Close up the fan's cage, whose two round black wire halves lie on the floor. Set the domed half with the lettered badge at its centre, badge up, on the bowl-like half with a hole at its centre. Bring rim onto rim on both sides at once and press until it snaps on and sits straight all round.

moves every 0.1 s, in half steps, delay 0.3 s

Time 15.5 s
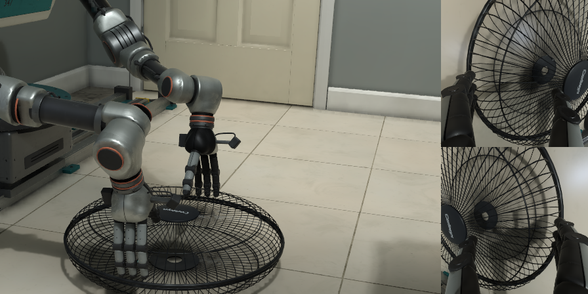C517 R470644566517593533481536409126t500424645i523575646m500575646r477575646e386571587 L492644643498594465469466411126t500576645i523426647m500426646r477425646e438571726

R502506494i500476506r500470507 L499496508
R496504479r500472506 L503496523i500519504
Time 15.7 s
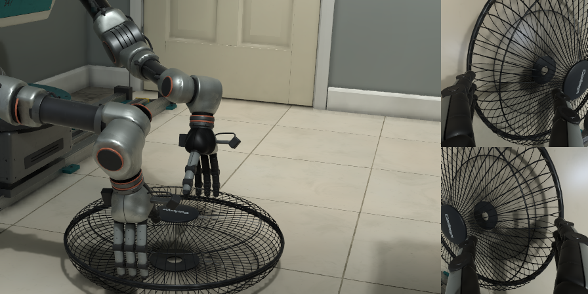C517 R469644566517593533481536409126t500424645i523575646m500575646r477575646e386571587 L492644643498594465469466411126t500576645i523426647m500426647r477426646e438571726

R492498468i500484504m500481504r500477504 L506494535i500513503m500518504r500523504
R489488465i500493502m500490502r500485502 L509486539i500504501m500509502r500514502
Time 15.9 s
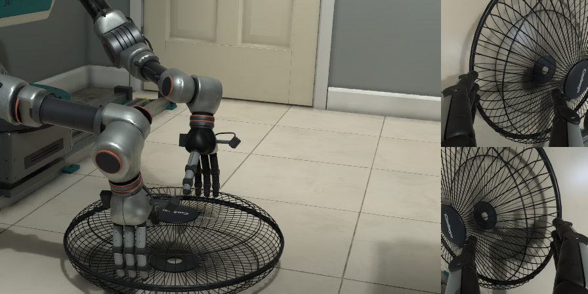C517 R469644564517593534481537409126t500424645i523571648m500571648r477571648e387570587 L493644645497593464469465412126t500576645i523432649m500432648r477432649e438572727

R487468470i500508498m500504499r500496500 L506468535i500488497m500492499e507520549
R485444480503500499500i500517496m500518496r500518497 L497444527i500482495m500479495r500480496e509516545
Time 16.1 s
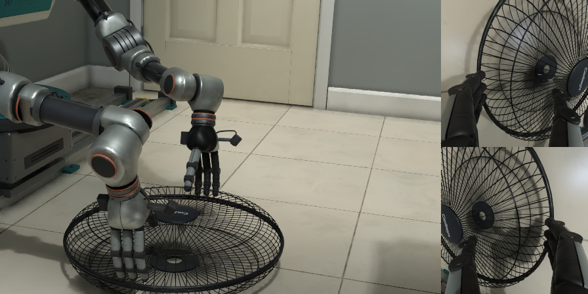C517 R468645560517592536482538410116t500424645i523558651m500558652r477558651e389568586 L493643648497593462469463412113t500576645i523444651m500445652r477445652e438575731

R480422491i500517495m500520495r500524495 L488424519i500483495m500478494r500474494
R476410500i500512496m500515495r500521495e436496461 L482412512r500476494
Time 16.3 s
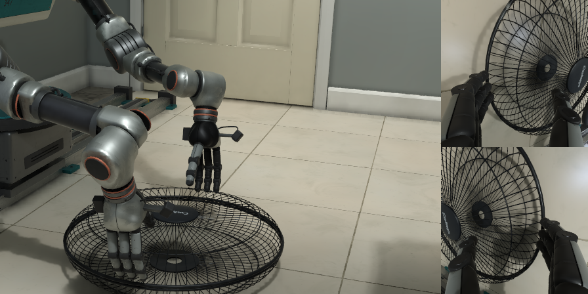C517 R467643557518591537482540410110t500424645i523554652m500551653r477548653e391566585 L494641653497592461469462413108t500576645i523446652m500450653r477455653e438578736

R473410506r500511496e438490462 L476410509
R473420508r500505498 L473420508m500497499r500494498
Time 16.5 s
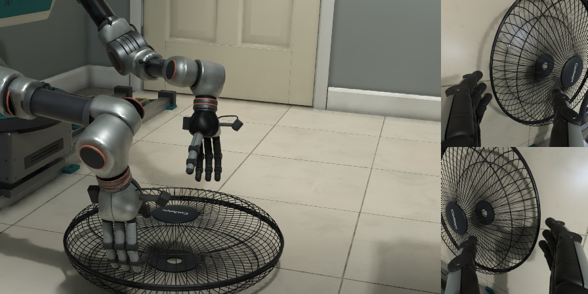C517 R465635555518591537482540410121t500424645i523565650m500563651r477558651e387566582 L493634655497592460469461413121t500576645i523433649m500437650r477445652e439580742

R475440507 L475442507
R482464505m500501500 L482464505i500499500
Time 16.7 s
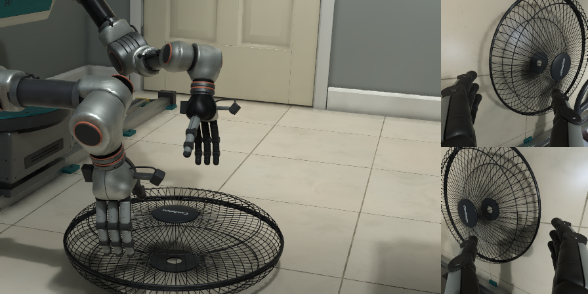C517 R463625555518591537482540410126t500425645i523572647m500571648r477571648e380566578 L491624656497592460469461413126t500575645i523427647m500428647r477430648e439581744

R490484502 L492484503
hold
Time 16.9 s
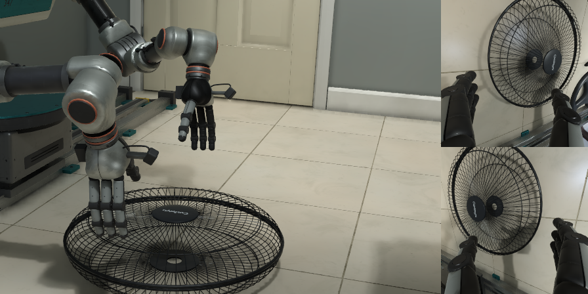C517 R460617556518591537482540410126t500425645i523573647m500573647r477573647e374564575 L488615657497591460469461413126t500575645i523427647m500427647r477427647e439582746

hold
hold
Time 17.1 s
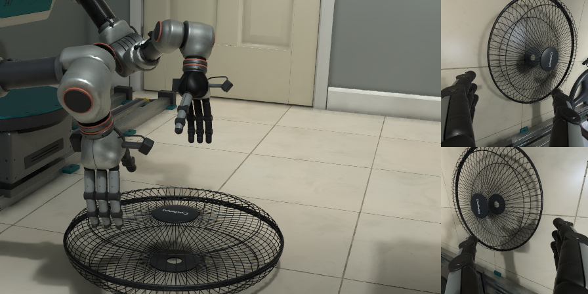C517 R458614557518591537482540410126t500424645i523573647m500574647r477574647e371564573 L486612658497592460469461413126t500576645i523426647m500426647r477427647e438582746

hold
hold
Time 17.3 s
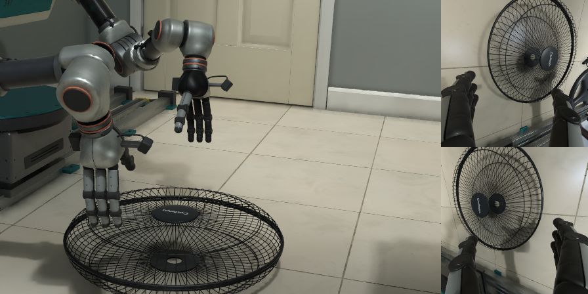C517 R458614557518591538482541410126t500424645i523573647m500574647r477574647e371564573 L486612658496592460469461413126t500576645i523426647m500426647r477427647e439582746

hold
hold
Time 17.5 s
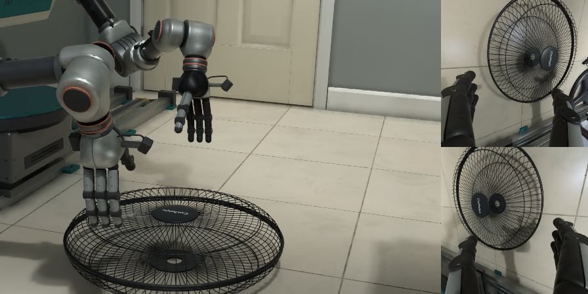C517 R458614557518591538482541410126t500424645i523573647m500574647r477574647e371564573 L486612658496592460469461413126t500576645i523426647m500426647r477427647e439582746

hold
hold
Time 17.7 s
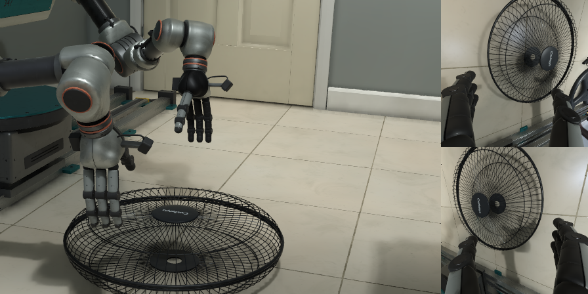C517 R458614557518591538482541410126t500424645i523573647m500574647r477574647e371564573 L486612658496592460469461413126t500576645i523426647m500426647r477427647e439582746

hold
hold
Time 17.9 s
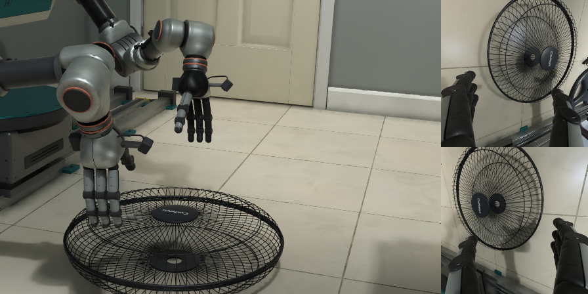C517 R458614557518591538482541410126t500424645i523573647m500574647r477574647e371564573 L486612658496592460469461413126t500576645i523426647m500426647r477427647e439582746

done
